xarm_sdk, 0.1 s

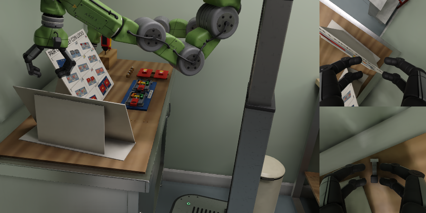R 772 -93 33, 36 10 -93, -18 -97 -17, 29, tips 18 -22 131, 18 22 131, -18 22 131, -18 -22 130. L 523 558 265, 11 9 -99, 75 65 14, 45, tips 18 31 131, 18 -30 131, -18 -30 131, -18 29 130. Base. Camera -38 1408 621, 22 -88 -41, -96 -27 6
right.set_servo_cartesian([772.4, -93.2, 33.2, -169.3, -19.6, -14.3])
right.set_gripper_position(192)
right.move_thumb(18.4, -22.4, 130.7)
right.move_index(18.4, 22.2, 130.7)
right.move_middle(-18.4, 22.2, 131.1)
right.move_ring(-18.4, -22.3, 130.5)
left.set_servo_cartesian([522.7, 558.3, 264.5, 172.0, 0.2, 131.0])
left.set_gripper_position(302)
left.move_thumb(18.4, 30.6, 131.1)
left.move_index(18.4, -30.2, 130.6)
left.move_middle(-18.4, -29.7, 130.7)
left.move_ring(-18.4, 29.5, 130.4)
base.move(0.0, 0.0, 0.0)

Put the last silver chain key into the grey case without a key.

right.set_servo_cartesian([772.0, -93.1, 21.2, -169.3, -19.6, -14.4])
right.move_thumb(18.4, -22.4, 130.6)
right.move_index(18.4, 22.3, 130.6)
right.move_middle(-18.4, 22.3, 131.0)
right.move_ring(-18.4, -22.4, 130.4)
left.set_servo_cartesian([522.8, 558.3, 264.5, 172.0, 0.2, 131.0])
left.set_gripper_position(301)
left.move_thumb(18.4, 30.0, 131.1)
left.move_index(18.4, -30.0, 130.6)
left.move_middle(-18.4, -29.1, 129.9)
left.move_ring(-18.4, 29.1, 130.4)
base.move(0.0, 0.1, 0.0)
